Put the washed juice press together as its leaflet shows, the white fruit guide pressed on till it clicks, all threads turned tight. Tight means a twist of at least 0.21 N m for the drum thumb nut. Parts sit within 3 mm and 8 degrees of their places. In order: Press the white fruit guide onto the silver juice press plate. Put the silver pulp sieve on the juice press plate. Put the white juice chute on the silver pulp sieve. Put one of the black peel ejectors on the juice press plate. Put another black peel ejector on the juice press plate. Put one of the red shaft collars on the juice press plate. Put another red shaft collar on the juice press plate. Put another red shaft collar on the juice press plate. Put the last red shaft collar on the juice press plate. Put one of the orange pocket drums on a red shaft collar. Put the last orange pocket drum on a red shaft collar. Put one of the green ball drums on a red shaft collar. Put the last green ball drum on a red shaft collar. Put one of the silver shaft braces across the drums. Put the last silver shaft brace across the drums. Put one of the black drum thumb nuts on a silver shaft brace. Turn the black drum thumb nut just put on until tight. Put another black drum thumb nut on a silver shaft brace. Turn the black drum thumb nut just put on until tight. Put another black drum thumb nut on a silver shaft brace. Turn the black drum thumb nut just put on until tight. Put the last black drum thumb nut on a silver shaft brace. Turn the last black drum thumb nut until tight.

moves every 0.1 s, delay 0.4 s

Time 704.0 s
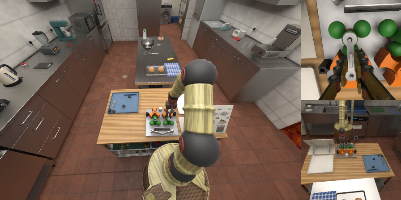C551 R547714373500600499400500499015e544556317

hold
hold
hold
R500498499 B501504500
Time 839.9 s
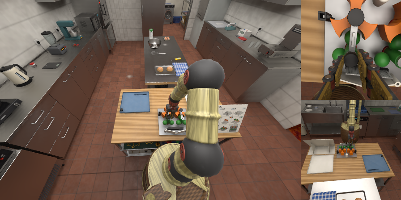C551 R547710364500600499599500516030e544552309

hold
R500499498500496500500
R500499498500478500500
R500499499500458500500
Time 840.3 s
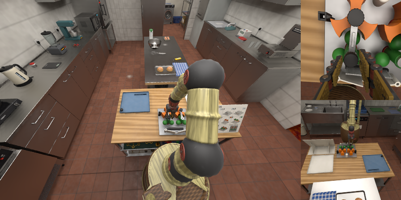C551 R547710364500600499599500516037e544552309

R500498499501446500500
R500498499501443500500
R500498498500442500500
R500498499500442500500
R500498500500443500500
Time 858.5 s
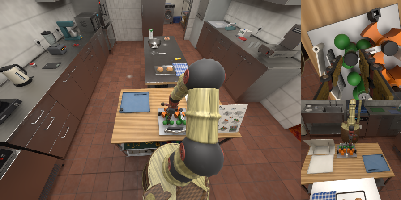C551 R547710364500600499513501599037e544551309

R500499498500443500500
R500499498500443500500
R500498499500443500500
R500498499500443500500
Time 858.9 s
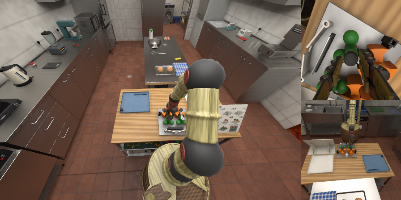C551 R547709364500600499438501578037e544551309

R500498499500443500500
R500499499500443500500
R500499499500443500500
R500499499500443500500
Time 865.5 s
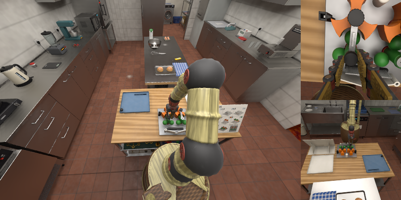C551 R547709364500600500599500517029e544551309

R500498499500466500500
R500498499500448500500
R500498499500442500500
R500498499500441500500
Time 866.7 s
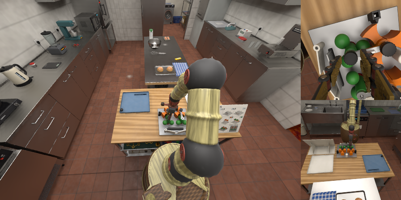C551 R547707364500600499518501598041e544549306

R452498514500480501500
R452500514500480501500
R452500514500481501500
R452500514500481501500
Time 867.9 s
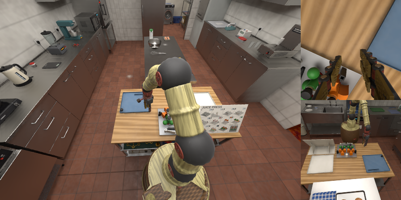C551 R496699380501600499446501584041e522553313

R453499515501480502500
R454499514500480502500
R454499514500480501500
R454499515501481501500
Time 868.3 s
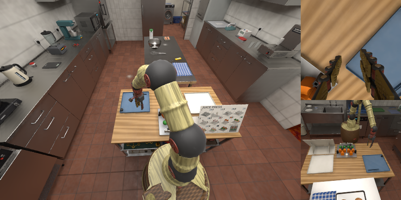C551 R477699386501600499426501567041e512558318

R453500515501481501500
R454500514501480501500
R455500514500481501500
R457503514500481501500
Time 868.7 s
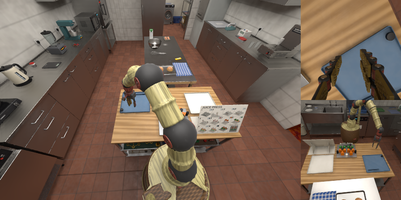C551 R458700392501600499410501543041e502564323

R459507514501482501500
R466515510501485501500
R476524507501490501500
R488532503500495501500
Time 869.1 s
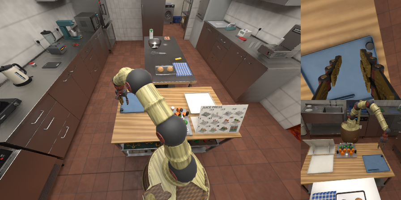C551 R439700398501600500402501517041e492573328

R497535502501498501500
R502535501
R503535499
R502532499
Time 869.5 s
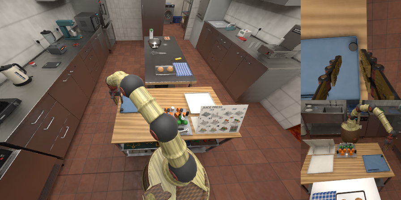C551 R425707402501600499400501497041e484584332

R501525499
R501515499
hold
R502499499
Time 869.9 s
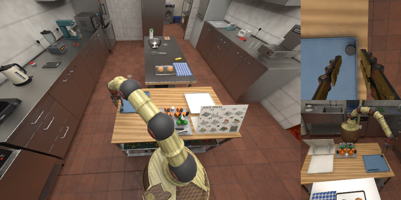C551 R424721403500600500400500495041e481593335

hold
hold
hold
hold
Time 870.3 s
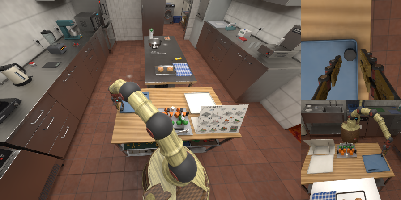C552 R424729403500600500400500495041e480597337

R502498500
R503498500
hold
hold
hold
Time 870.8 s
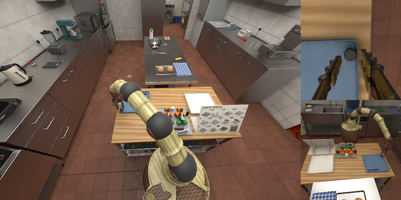C551 R424729403500600500400500495041e479597337

R501504500
R501511500
R501513499
R501510499
R501506499
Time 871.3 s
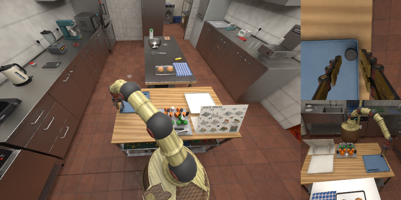C551 R424729403500600500400500495041e480597337

R503505499
R505502499
R508500500
R509499500
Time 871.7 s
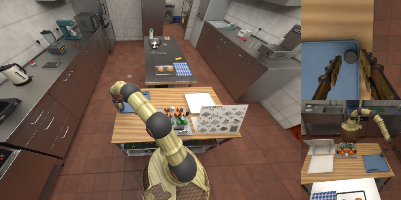C552 R424734403500600500400500495041e479601338

R510498500
R509498499
R509498500
R509498500
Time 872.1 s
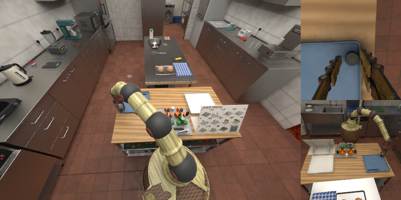C551 R425736403500600500400500495041e479601338

R509498500
R504499499
R499499499
R497501499
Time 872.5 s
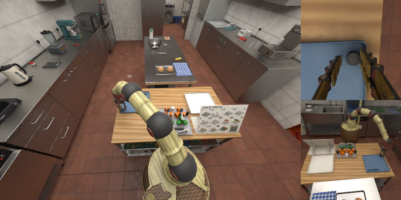C551 R428736403500600500400500495041e481600339

R498503499
hold
hold
hold
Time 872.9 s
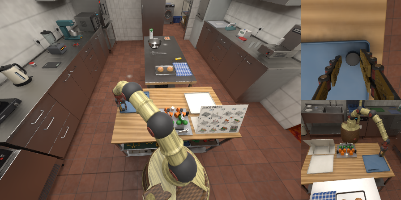C551 R429736403500600500400500495041e481600339

hold
hold
R501498500500500500460
hold
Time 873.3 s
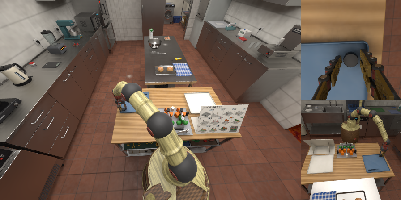C551 R429738403500600500400500495041e481601339

hold
hold
hold
hold
hold
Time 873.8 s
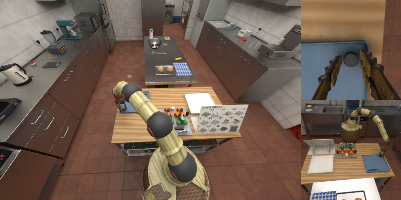C551 R429737404500600500400500495040e481601339

hold
R502492499
R502480499
R501469499
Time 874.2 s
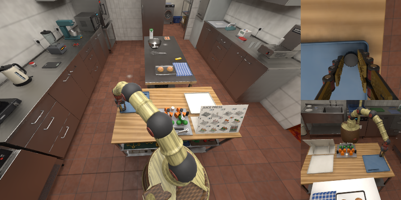C551 R429737404500600500400500495030e481601339

R501464499
R501464499
R502464500
R502464499
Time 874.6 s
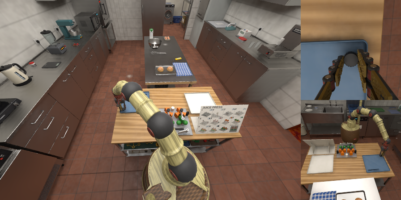C552 R429733403500600501400500495030e481599338

R501463499
R501463499
R501463499
R507465498499498500500
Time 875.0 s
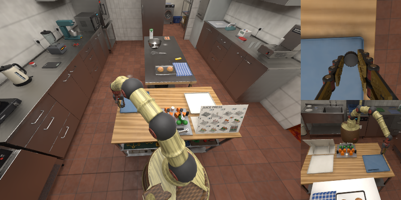C551 R429719404500600501400500495030e483590335

R517468495499495500500
R530475492500490500500
R541481489500486500500
R550488486500483499500
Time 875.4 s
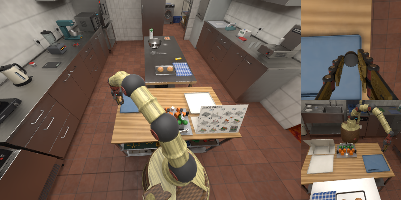C551 R429705403500600501400500495030e486582332

R555494484499481499500
R557497484499480499500
R558499484499479499500
R558498484500479499500
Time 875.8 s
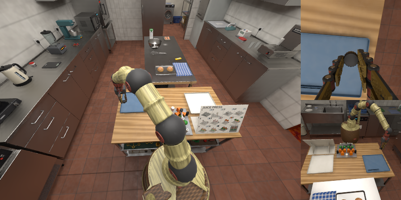C551 R441696400499600501402499479030e493572328

R558499483500479499500
R558498483500479499500
R559498483500479499500
R559498484500479499500
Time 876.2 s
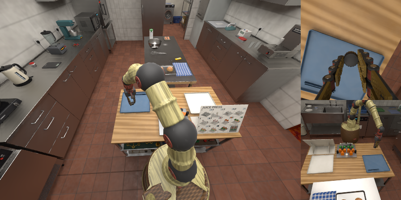C551 R463696394499600500412499453030e505562322

R559498484500480499500
R559499484500480499500
R559499483500479499500
R558498484500479499500
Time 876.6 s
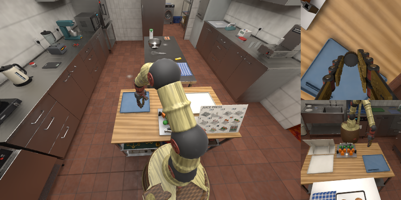C551 R486696387499600500429499429030e516555317

R558498483499479499500
R558499483499479498500
R559499484500479498500
R558498484500480499500
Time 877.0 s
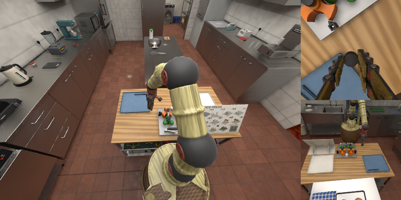C551 R508696381499600500452499412030e527551311

R558498483500480499500
R558498483500480499500
R558499484500479498500
R557500484500479498500
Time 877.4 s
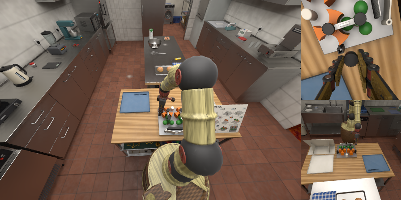C551 R531696375499600500480499402030e536548306

R556502484500480498500
R551506485500482499500
R545512487500485499500
R532517491500489499500
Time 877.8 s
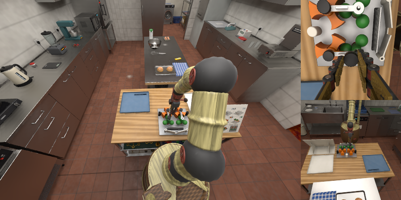C551 R554696369498600500509500400030e545546302

R517519496500494498500
R505515498
R500507499500499499500
hold
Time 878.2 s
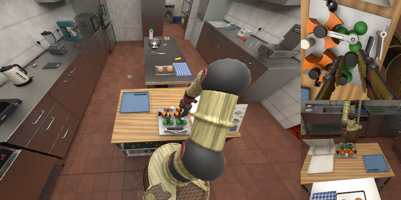C551 R573699363498600499532500405030e553547302

hold
hold
hold
hold
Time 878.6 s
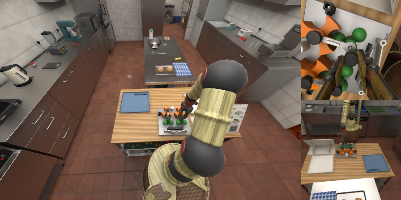C551 R576705362499600499536499407030e556550305

R499499499
R498499498
hold
hold
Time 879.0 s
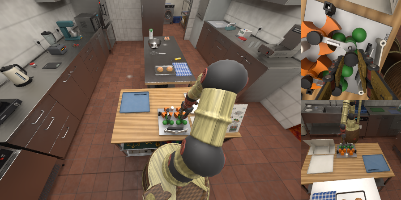C551 R576705363499600499536500407030e556550305

hold
R504501501
R509503503
R511505504
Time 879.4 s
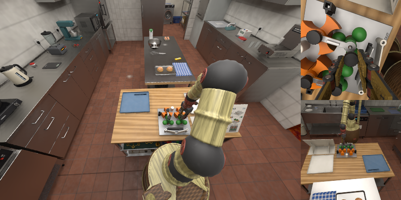C551 R575705362499600499536499407030e556550305

R509505503
R505504501
R501504499
R500504498
R499504499
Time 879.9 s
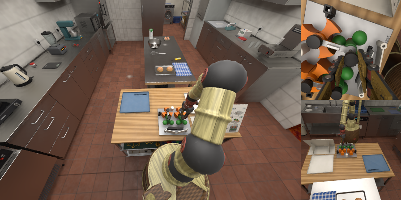C551 R578707364499600499536499407030e558552307

R500502499
hold
hold
R500500499500508499500
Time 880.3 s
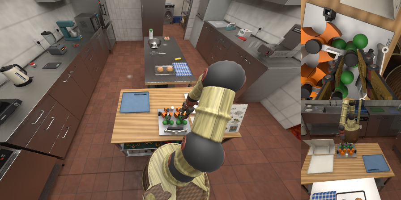C551 R579709364499600499536499407030e559553309

R500500498500517499500
R500500498500533500500
R500500498500547500500
R500500498500555500500
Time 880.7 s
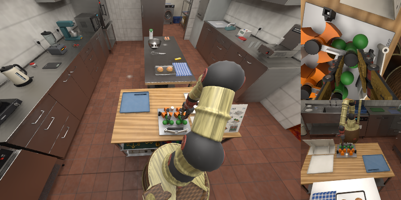C551 R580709365499600499536499407030e559553310

R500500498500557500500
R500500498500557500500
R500500498500557500500
R500500498500557500500
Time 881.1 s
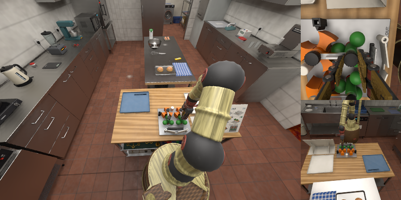C551 R580709364499600499496499400030e559553310

R499500498500558500500
R499500498500558500500
R499500498500557500500
R499500498500557500500
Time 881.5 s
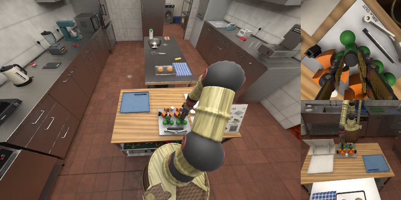C551 R580709364500600499427499432030e559553310

R499500498500557500500
R499500498500557500500
R499500498500557500500
R499500498500557500500
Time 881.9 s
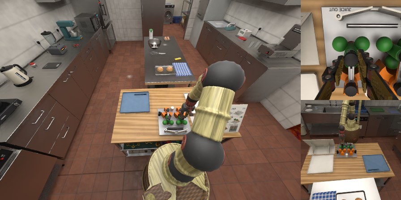C551 R580710364500600499400500504030e559553310

R499500498500558500500
R499500498500558500500
R499500499500557500500
R499500499500557500500
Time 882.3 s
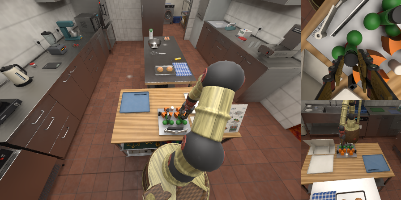C551 R580710364500600499432500573030e559553310

R499500499500557500500
R499500499500557500500
R499500499500557500500
R499500499500558500500
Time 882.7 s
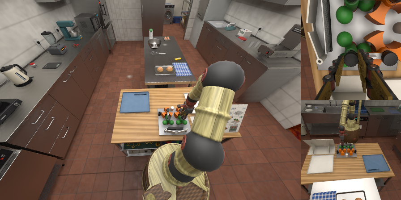C551 R580710364500600499504501600030e559553310

R499499499500558500500
R499499499500557500500
R500499499500553499500
R500499499500535499500
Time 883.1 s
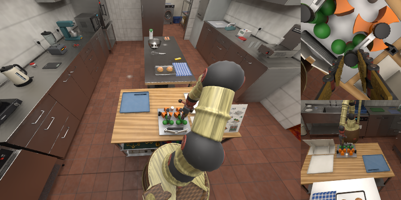C551 R580710364500600499573501568030e559553310

R500499499500515500500
hold
hold
R500499499500500500510
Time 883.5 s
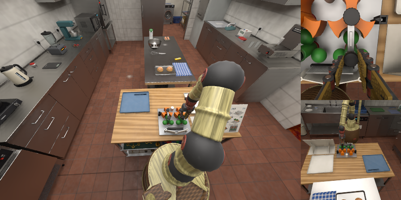C551 R580710364500600499600500498030e559553310

R500499499501500500507
hold
hold
R499499498500497500500
